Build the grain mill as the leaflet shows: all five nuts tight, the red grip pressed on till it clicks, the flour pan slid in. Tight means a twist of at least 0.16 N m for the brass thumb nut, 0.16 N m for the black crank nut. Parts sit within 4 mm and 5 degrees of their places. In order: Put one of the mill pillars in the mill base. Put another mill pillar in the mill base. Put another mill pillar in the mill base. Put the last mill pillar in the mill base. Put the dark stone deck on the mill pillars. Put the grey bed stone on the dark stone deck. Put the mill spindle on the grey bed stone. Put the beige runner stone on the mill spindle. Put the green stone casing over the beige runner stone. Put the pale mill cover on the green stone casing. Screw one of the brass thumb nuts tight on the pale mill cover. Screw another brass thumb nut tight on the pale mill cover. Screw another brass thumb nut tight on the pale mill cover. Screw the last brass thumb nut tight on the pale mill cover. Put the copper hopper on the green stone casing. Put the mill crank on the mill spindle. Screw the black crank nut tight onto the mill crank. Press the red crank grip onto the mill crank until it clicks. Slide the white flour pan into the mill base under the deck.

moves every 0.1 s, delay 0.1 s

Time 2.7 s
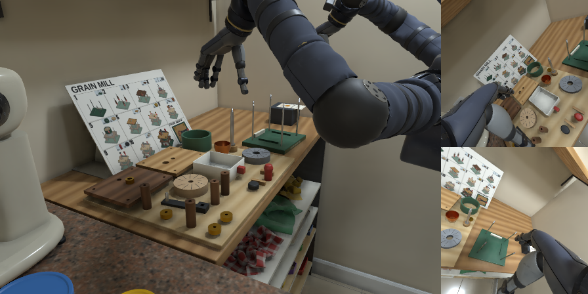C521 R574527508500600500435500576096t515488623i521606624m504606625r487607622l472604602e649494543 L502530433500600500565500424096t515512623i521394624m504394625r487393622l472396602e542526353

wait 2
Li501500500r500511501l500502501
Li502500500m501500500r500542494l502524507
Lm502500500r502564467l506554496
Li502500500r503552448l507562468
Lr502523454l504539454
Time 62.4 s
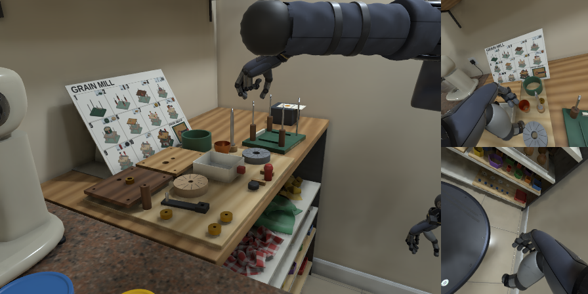C521 R694704498524593471440537571060t515509625i521584626m504585625r488585622l472587609e717577472 L523545483496597526600505496036t515479624i524428625m507427625r490459566l479461559e519499393

L461509463496484500500
L463509463496484500500
L463509463496484500500
L463509463496483499500
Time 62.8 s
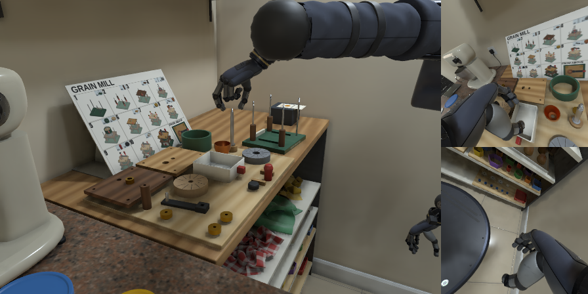C521 R694704498524593471440537571060t515509625i521584626m504585625r488585622l472587609e717577472 L506549466491598519598505519036t515479624i524428625m507427625r490459566l479461559e523500381

L463509462497483499500
L463509462497483499500
L462509462496484499500
L463508462496484498500e503499493
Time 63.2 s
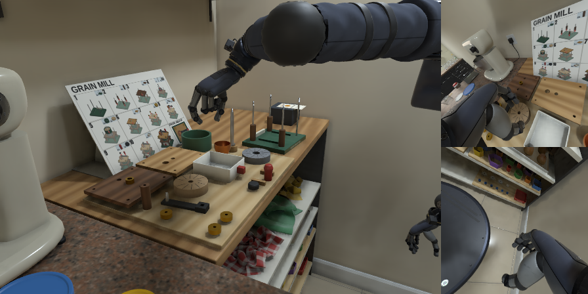C521 R694704498524593471440537571060t515509625i521584626m504585625r488585622l472587609e717577472 L488554447489599510589505546036t515479624i524428625m507427625r490459566l479461559e526501374

L463509462497484498500e502498495
L463509462497484499500e501500497
L463509461497485498500e500501500
L464512462497485498500e497501504
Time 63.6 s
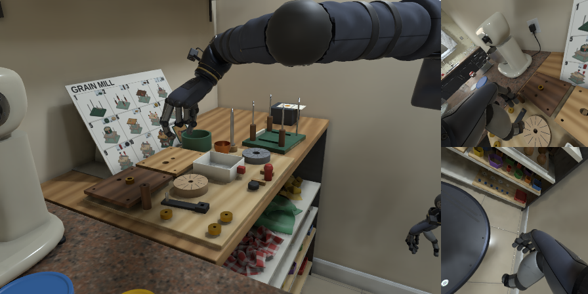C521 R694704498524593471440537571060t515509625i521584626m504585625r488585622l472587609e716576472 L472558430491600503576505565036t515479624i524428625m507427625r490459566l479461559e527501372

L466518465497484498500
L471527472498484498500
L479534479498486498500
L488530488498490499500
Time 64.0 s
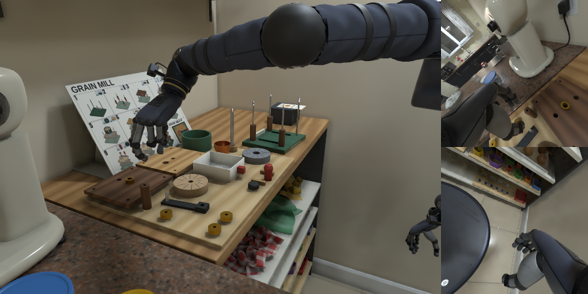C521 R694704498524593471440537571060t515509625i521584626m504585625r488585622l472587609e716577472 L457566415495600498558505581036t515479624i524428625m507427625r490459566l479461559e525502375

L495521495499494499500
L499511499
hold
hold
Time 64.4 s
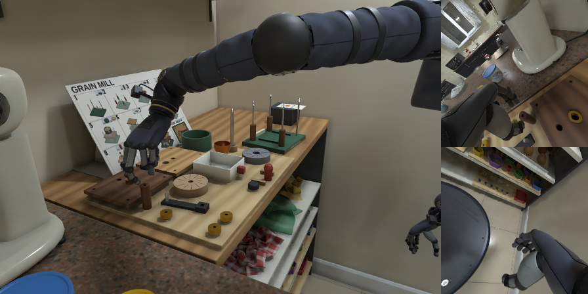C521 R694704498524593471440537571060t515509625i521584626m504585625r488585622l472587609e716577472 L454576411498600496550505587036t515479624i524428625m507427625r490459566l479461559e523505381

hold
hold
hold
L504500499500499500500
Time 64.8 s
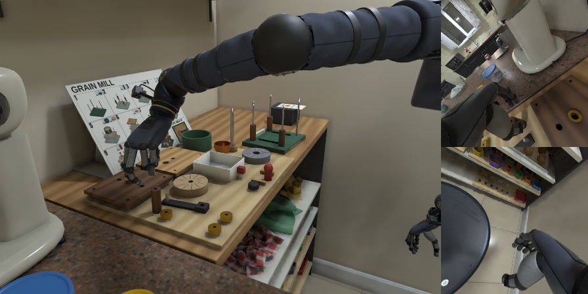C521 R694704498524593471440537571060t515509625i521584626m504585625r488585622l472587609e716577472 L454576411497600496550505587036t515479624i524428625m507427625r490459566l479461559e523505381

L507500497
L507500496
L506499497
L504500498499500500500
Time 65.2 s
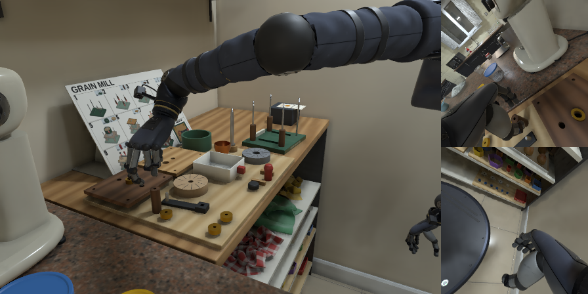C521 R694704498524593471440537571060t515509625i521584626m504585625r488585622l472587609e716577472 L456576410497600496549505587036t515479624i524428625m507427625r490459566l479461559e524505379

hold
hold
hold
L503499498
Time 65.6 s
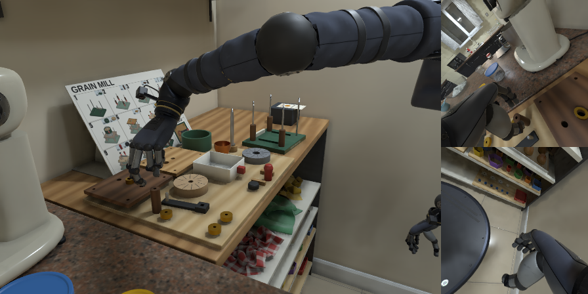C521 R694704498524593471440537571060t515509625i521584626m504585625r488585622l472587609e716577472 L457576410497600495549506587036t515479624i524428625m507427625r490459566l479461559e524505378

L506499496501500500500
L507500496
L506500496
hold
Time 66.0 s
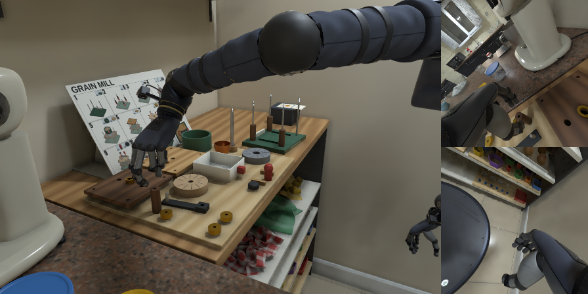C521 R694704498524593471440537571060t515509625i521584626m504585625r488585622l472587609e716577472 L459576408497600496549505587036t515479624i524428625m507427625r490459566l479461559e525505376

L501500499
hold
hold
L501506500
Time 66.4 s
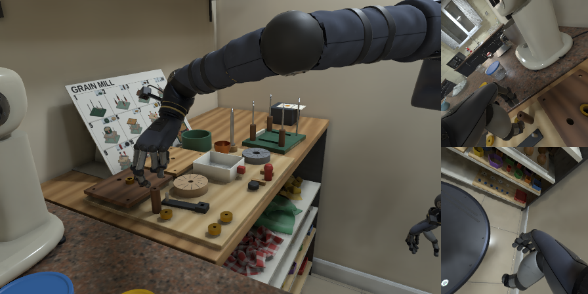C521 R694704498524593471440537571060t515509625i521584626m504585625r488585622l472587609e716577472 L460576408497600496549505587036t515479624i524428625m507427625r490459566l479461559e526505375

L501513500
L500518500500501500500
L500519500
L500517500
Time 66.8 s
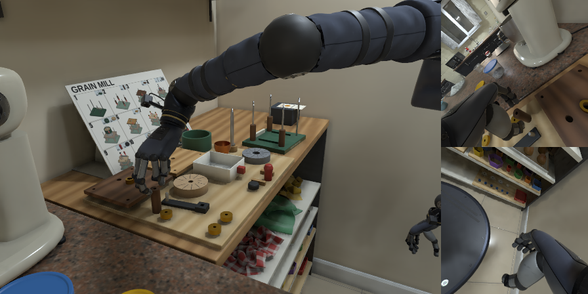C521 R694704498524593471440537571060t515509625i521584626m504585625r488585622l472587609e716577472 L460582408498600496550505587036t515479624i524428625m507427625r490459566l479461559e525506376

L501513500
L501507500
hold
hold
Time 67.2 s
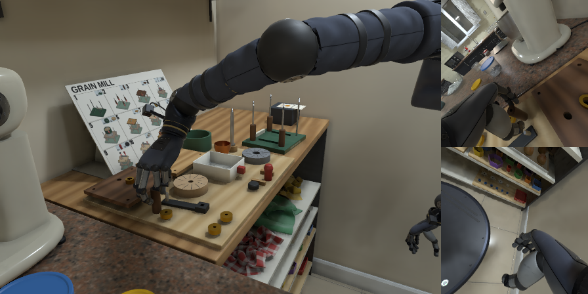C521 R694704498524593471440537571060t515509625i521584626m504585625r488585622l472587609e716577472 L460586408497600496550505587036t515479624i524428625m507427625r490459566l479461559e525507377

L499499500t500496500i500504500m500504500
Lt500488500i500512500m500512500
L499500500
Lt500489500m499511500
Lt500502500i500505500m499500500
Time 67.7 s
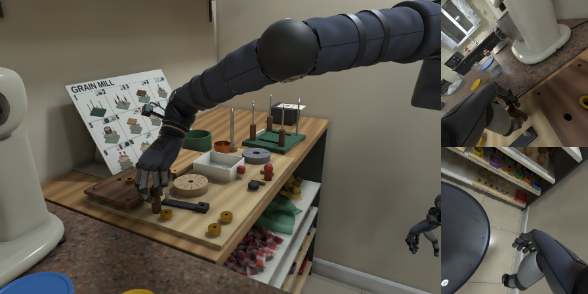C521 R694704498524593471440537571060t515509625i521584626m504585625r488585622l472587609e716577472 L460586407497600496550505587017t515470624i524439625m507437626r490459566l479461559e525507377

Lt500496498i499502499m499503498
L500500500t501489496i499504498m500505497r500500497l500499498
L500499500t501483495i499505498m500508497l501500497
L500495500t500491497i500503499m500505498r500500497
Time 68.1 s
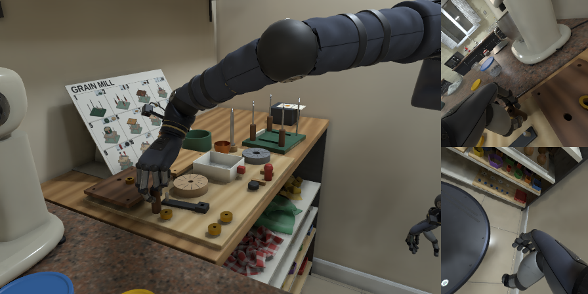C521 R694704498524593471440537571060t515509625i521584626m504585625r488585622l472587609e716577472 L460586407497600496550505587014t516468624i523441624m506438625r490459564l478461558e525507377

L500490500t500492498i500503499m500507497r500500497l501499498
L501483500l501499498
L500478500t499492498m500508497r500500497l500500498
L500479500i499501500r500500497l500500498e501491495
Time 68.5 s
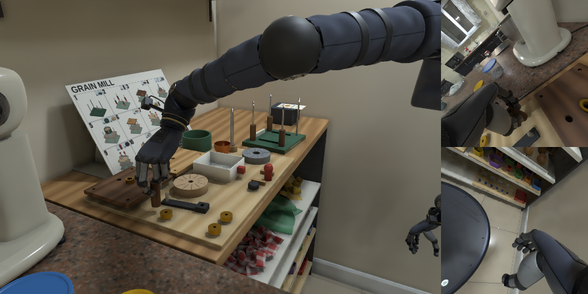C521 R694704498524593471440537571060t515509625i521584626m504585625r488585622l472587609e716577472 L460582408497600496550505587012t516467623i524443624m506438625r490459561l479460555e525506376

L500483500
L500490500t500491498r500499497l500499498
hold
hold
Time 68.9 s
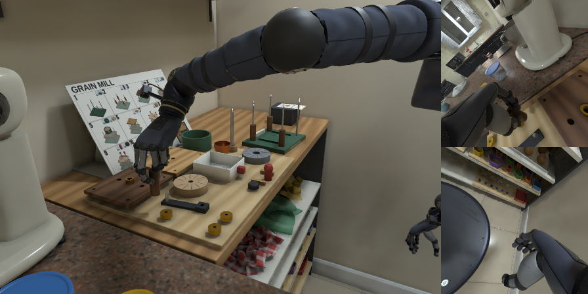C521 R694704498524593471440537571060t515509625i521584626m504585625r488585622l472587609e717577472 L460575408497600496550505587012t515468624i523443624m506438625r490459558l479460553e526504374

Lt500490497i500503499m500508497r500499499l500499499
L500499500
L501491501500501500500
L502481503500504500500t499490497i500502500m499509497r499499499
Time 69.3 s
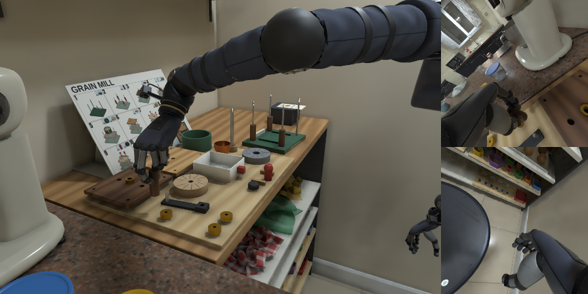C521 R694704498524593471440537571060t515509625i521584626m504585625r488585622l472587609e717577472 L460574407497600496550505587012t515467624i523444624m507438625r490458557l478459552e526504374

L506471508500508500500
L512465517500512500500
L520470527500515500500
L525480536500517500500t500489497i499502499m500510496l500500499
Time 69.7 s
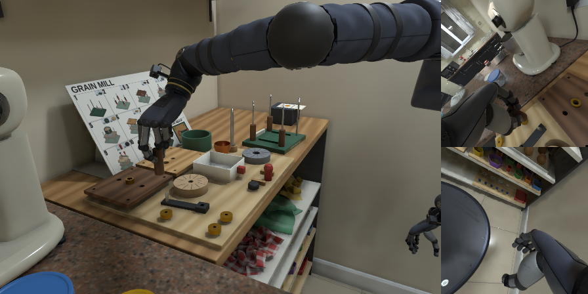C521 R694704498524593472440537571060t515509625i521584626m504585625r488585622l472587609e717577472 L463562413497600496561505579011t515467624i524444625m506438626r490457556l478458551e528502371

L528492541499517499500t500487496i499503499m500511496
L529500543499516499500t500485495m500512495
L530504543500516499500t500488496i500502499m499510495
L530504542501516499500t500490497i500500499m499509496
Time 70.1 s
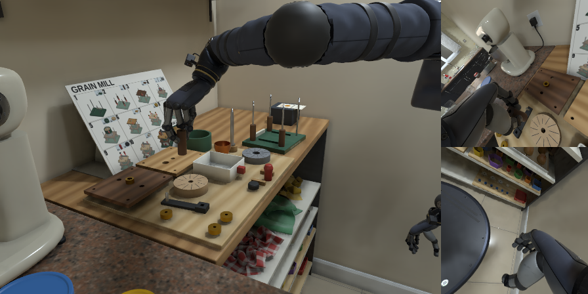C521 R694704498524593471440537571060t515509625i521584626m504585625r488585622l472587609e717577472 L476559431496600496579505561011t515467624i523444624m507438626r489457556l478458551e527502372

L531502542500516499500e491498518
L532499542500515500500e491496520
L532496542500515500500i500501500
L532494541500516499500
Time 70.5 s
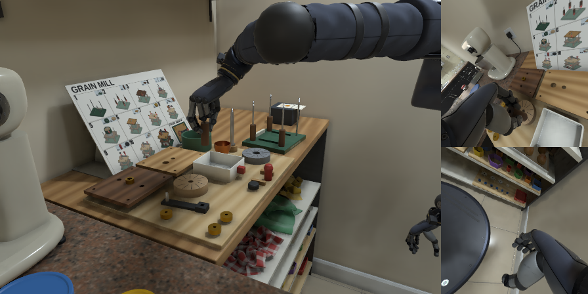C521 R694704498524593471440537571060t515509625i521584626m504585625r488585622l472587609e716576472 L489559449496600497591505540011t515467624i523444624m506438625r489457556l478458551e523501380

L532492540500517499500
L533491539500517500500
L533489539500516500500e495494527
L533487539500516499500
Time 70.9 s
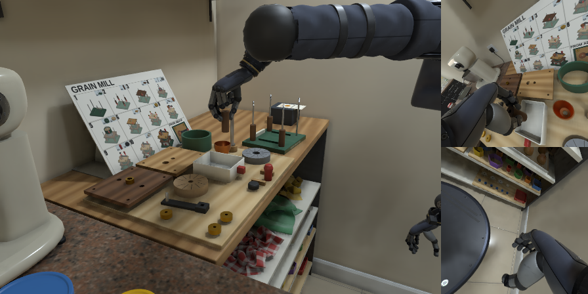C521 R694704498524593472440537571060t515509625i521584626m504585625r488585622l472587609e716577472 L503556467495600498599505516011t515467624i524444624m506438625r489457556l478458551e520501390

L533486538500516499500
L533486537500516500500
L533486537500516500500e498491532
L534486537500516499500
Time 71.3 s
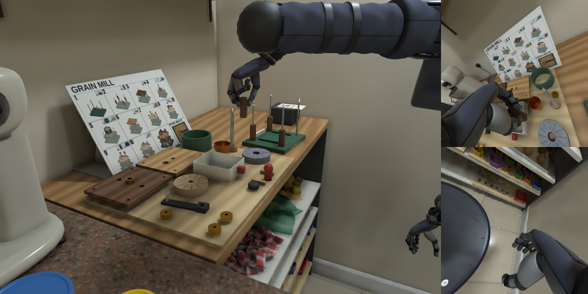C521 R694704498524593471440537571060t515509625i521584626m504585625r488585622l472587609e716577472 L518550483495600499600505492011t515467624i524444624m506438625r489457556l478458551e518499404

L535486537500516499500
L535486537500515500500
L535486537500515500500
L535487536500515500500e507489535
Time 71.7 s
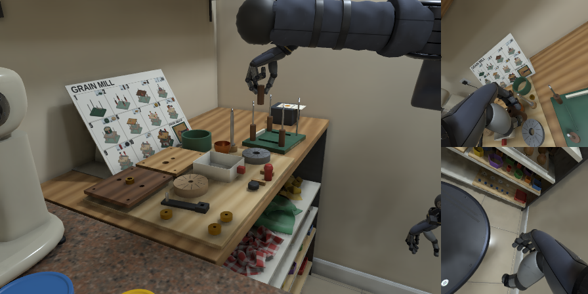C521 R694704498524593471440537571060t515509625i521584626m504585625r488585622l472587609e716577472 L533544500495600499595504469011t515467624i524444624m506438625r489457556l478458551e518495420

L536487535501515500500
L536487535500514500500
L537488534500513499500t499490497i499500500
L538490534500513499500e515493535
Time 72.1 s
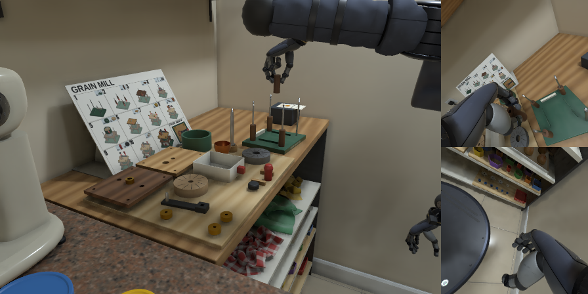C521 R694704498524593471440537571060t515509625i521584626m504585625r488585622l472587609e717577472 L548538515495600500586504449011t515467624i524444624m506438625r489457556l478458551e522491436

L538492534500514500500e517492534
L538495534500514500500e518496533
L535503531501514500500m500510495e517502529
L530512527501513500500e514505523
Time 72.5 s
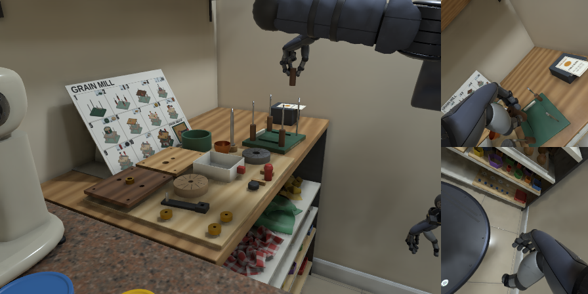C521 R694704498524593471440537571060t515509625i521584626m504585625r488585622l472587609e717577472 L565535530496600500574504433011t515467624i523444624m506438625r489457556l478458551e530489451

L518516517500509500500t499488496i500501500m500511495e508509514
L508516507500506499500t499486496i500502500m500512495e502510505
L502510501t499488496m500511495
Lt499491497i500499500m500510496
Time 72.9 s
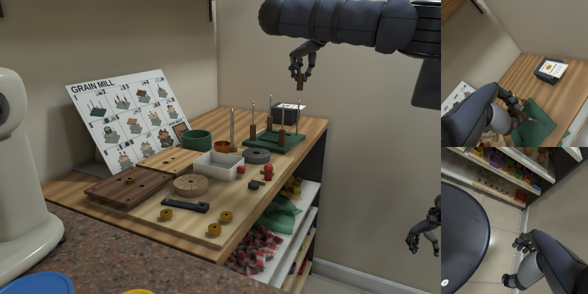C521 R694704498524593471440537571060t515509625i521584626m504585625r488585622l472587609e716576472 L572542537496600501565503424011t515467624i523444625m506438625r489457556l478458551e534492458

L499500499501500500500i500499500
L500500500t499490497
hold
L500501500
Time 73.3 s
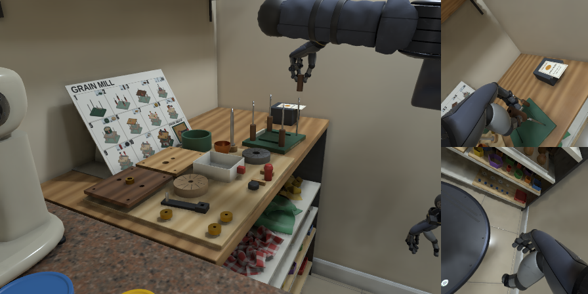C521 R694704498524593471440537571060t515509625i521584626m504585625r488585622l472587609e716576472 L572542537496600502564504424012t514468624i523443625m507438625r489457556l478458551e534492458

L500507500
L501513500501499499500
L501514500
L500511500501500499500
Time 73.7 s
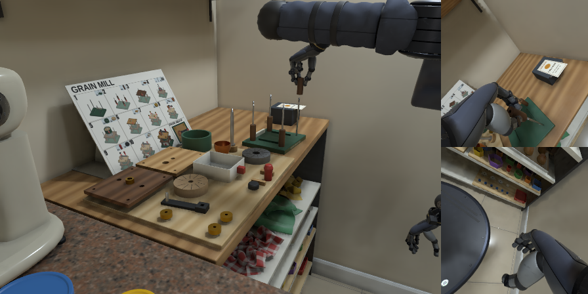C521 R694704498524593471440537571060t515509625i521584626m504585625r488585622l472587609e716576472 L572546537497600502565504424012t514468624i523443625m507438625r489457556l478458551e534494458

L500509500
L500508500
L500508500
L500509500
